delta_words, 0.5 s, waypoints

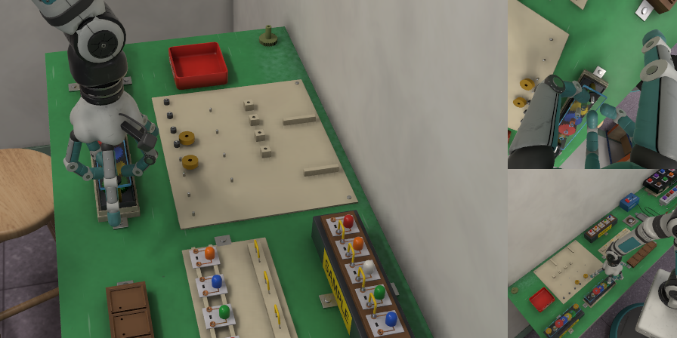R -205 824 923, 0 100 0, -98 0 17, 24, tips 0 -20 133, 102 -33 138, 12 16 133, -12 16 133, -103 -34 138. Base. Camera 904, 1 66 75, 100 -1 0

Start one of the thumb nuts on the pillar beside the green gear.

R up 14 open 6t500496500i510497492m502502500r498502500l491497492
